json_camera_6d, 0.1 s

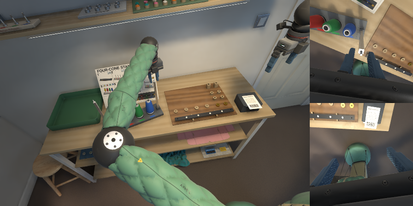R 541 -167 648, 11 66 75, 91 -36 19, 110. L -6 -138 872, 10 66 75, 93 -33 16, 30. Base. Camera 855, -11 -66 -75
{"right": {"position": [0.541, -0.167, 0.648], "rotation": [-0.394, -0.660, 0.639, 0.913, -0.362, 0.190], "gripper": 0.110}, "left": {"position": [-0.006, -0.138, 0.872], "rotation": [-0.357, -0.676, 0.645, 0.928, -0.334, 0.165], "gripper": 0.030}, "base": [0.000, 0.000, 0.000]}

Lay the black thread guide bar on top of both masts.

{"right": {"position": [0.541, -0.167, 0.647], "rotation": [-0.395, -0.661, 0.639, 0.913, -0.361, 0.190], "gripper": 0.110}, "left": {"position": [-0.005, -0.139, 0.869], "rotation": [-0.365, -0.672, 0.644, 0.925, -0.339, 0.171], "gripper": 0.040}, "base": [0.000, 0.000, 0.000]}
